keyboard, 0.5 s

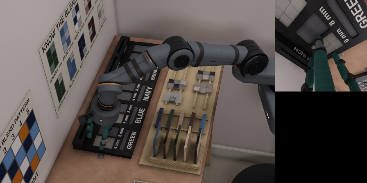R -219 1273 1064, -24 97 6, 94 25 -25, 61. Base. Camera 1309, -4 70 71, 100 6 0

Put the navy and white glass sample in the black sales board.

> d12 r34 w17 z8
